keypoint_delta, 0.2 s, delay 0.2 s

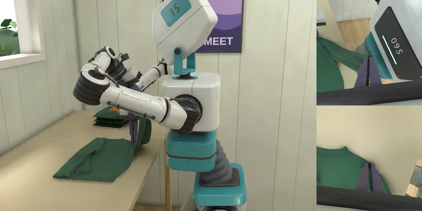R -135 564 1483, 0 100 0, 98 0 -18, 6. L -56 310 1211, 56 79 25, 80 -43 -42, 3. Base. Camera 1379, -1 25 97, 100 2 0

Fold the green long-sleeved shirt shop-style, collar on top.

R500501500496499501505499500 L487504488489506508495501503 B500500500
